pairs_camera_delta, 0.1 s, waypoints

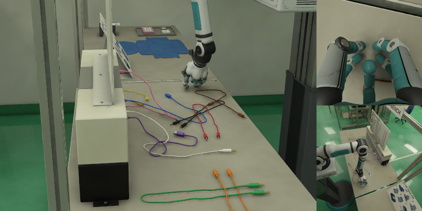R 157 -101 2271, -19 59 79, 78 58 -25, 29, tips 0 -25 147, 23 -7 147, 12 17 147, 13 -17 93, -22 -7 147. Base. Camera 716, 0 -94 -35

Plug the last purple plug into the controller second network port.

position x=+1 y=-16 z=-11 grip=-1 index index_x=+0 index_y=+0 index_z=+0 middle middle_x=-1 middle_y=-1 middle_z=-1 ring ring_x=+0 ring_y=+0 ring_z=+0 little little_x=+3 little_y=+1 little_z=-1 | base forward=+0 left=+0 turn_left=+0.0
